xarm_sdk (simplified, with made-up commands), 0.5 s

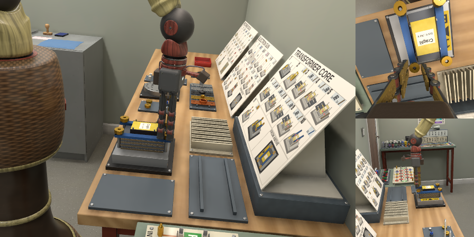R 433 -414 101, -1 0 -100, 58 82 0, 32. Base. Camera 113 -1156 498, 39 83 -41, 92 -39 9
arm.set_servo_cartesian([432.9, -414.4, 101.2, -179.8, -0.5, 144.8])
arm.set_gripper_position(205)
base.move(0.0, 0.0, 0.0)

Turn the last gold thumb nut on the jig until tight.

arm.set_servo_cartesian([432.1, -414.1, 110.6, -180.1, -0.3, 181.6])
base.move(0.0, 0.1, 0.0)
